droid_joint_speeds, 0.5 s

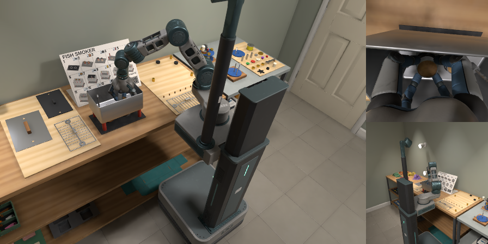R joints 13 -77 30 97 9 51 7, 443 327 115, 11 0 -99, 65 76 7, 48, tips 0 -34 157, 35 0 157, 0 33 157, -32 0 157. Torso joints 593. Base. Camera -636 827 1063, 55 -48 -68, -59 -80 9

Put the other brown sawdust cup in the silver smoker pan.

[0.02, -0.01, 0.02, 0.03, -0.02, -0.07, 0.01, 0.80, 0.000, 0.000, 0.000, 0.000, 0.000, 0.000, 0.000, 0.000, 0.000, 0.000, 0.000, 0.000, 0.000, 0.000, 0.000, 0.000]
